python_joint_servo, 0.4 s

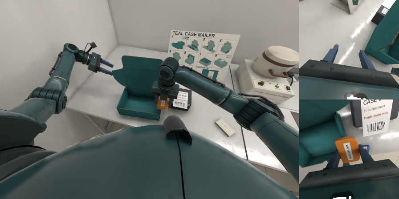R joints 58 11 -71 91 59 -101 74, 424 4 877, -2 -1 -100, -5 -100 1, 55. L joints 46 32 -6 45 76 -90 -85, 597 345 898, 29 -71 -64, -93 -37 -1, 65. Torso joints 421. Base. Head 11 54. Camera 101 13 1339, 58 11 -81, 18 -98 0
right.servo_j([1.019, 0.194, -1.242, 1.580, 1.034, -1.768, 1.292])
right.gripper.move(0.055)
left.servo_j([0.807, 0.561, -0.110, 0.794, 1.330, -1.563, -1.478])
left.gripper.move(0.065)
torso.move(0.421)
base.move(0.000, 0.000, 0.000)
head.move(0.184, 0.943)

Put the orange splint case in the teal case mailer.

right.servo_j([1.093, -0.051, -1.251, 1.203, 1.008, -1.688, 1.154])
right.gripper.move(0.046)
left.servo_j([0.805, 0.560, -0.110, 0.797, 1.330, -1.562, -1.477])
